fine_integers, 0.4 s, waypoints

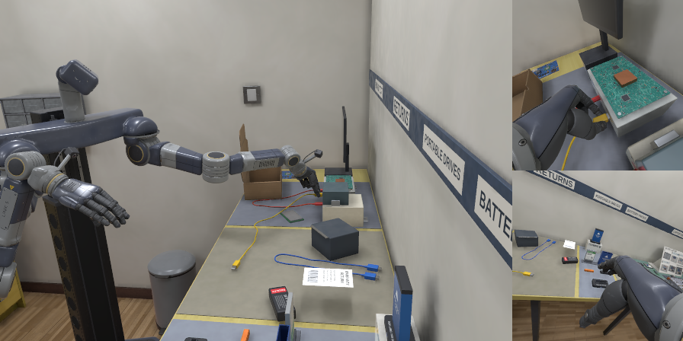R 464 -162 261, 25 38 -89, 94 13 31, 96, tips 15 -12 123, 21 106 124, 4 106 125, -13 107 122, -28 104 102. L 502 721 56, 35 18 -92, 46 -89 1, 3, tips 16 -32 125, 16 -56 126, 7 -45 63, -10 -43 56, -22 -42 51. Base. Camera 1359 -617 656, -63 71 -30, 76 65 -6
46399,-16247,26110,-19095,-23252,-7091,9600,1495,-1204,12306,2111,10564,12424,395,10632,12533,-1254,10668,12163,-2815,10436,10223,50237,72072,5609,-29086,-7038,-6007,286,1562,-3250,12496,1597,-5595,12582,650,-4476,6273,-990,-4288,5570,-2172,-4154,5054,0,0,0

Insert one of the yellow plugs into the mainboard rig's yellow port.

46454,-16238,26097,-19091,-23246,-7079,9600,1492,-1200,12307,2113,10562,12425,393,10631,12533,-1256,10666,12164,-2816,10434,10224,51505,72019,5704,-28943,-7420,-6086,0,2028,-7043,10662,2457,-1834,10233,647,-4470,6276,-1002,-4314,5558,-2135,-4153,5048,7,1,-1
